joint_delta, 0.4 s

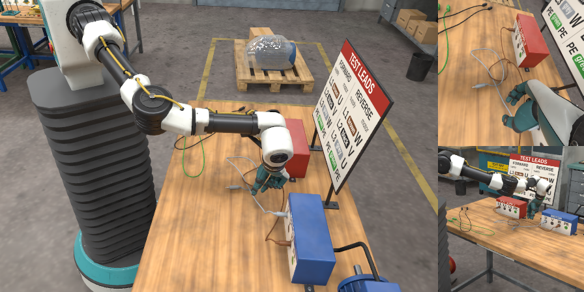R joints 4 70 63 90 -79 -44, 298 -640 89, -37 7 -93, 88 34 -32, 27, tips 15 26 125, 23 67 125, 7 68 125, -10 40 66, -21 39 60. Torso joints 442. Base. Camera -173 -1166 780, 42 67 -61, 86 -51 2

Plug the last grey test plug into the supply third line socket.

R480521455663452062501t500500500i500500500m500499500r500500500l500500499 B500500500
